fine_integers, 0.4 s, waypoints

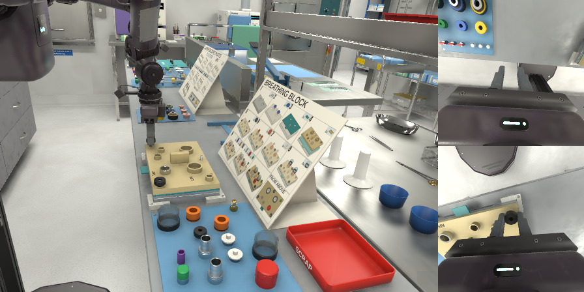R 371 109 924, 0 0 -100, 16 99 0, 26. L 368 388 1021, 0 0 -100, 0 -100 0, 27. Base. Camera 297 -837 1321, 27 87 -40, 96 -28 6
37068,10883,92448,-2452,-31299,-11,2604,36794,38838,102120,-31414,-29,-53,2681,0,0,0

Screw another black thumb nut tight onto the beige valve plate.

37033,10977,91878,-7311,-30522,36,13,36771,38880,102117,-31462,-157,-104,2681,-29,33,2
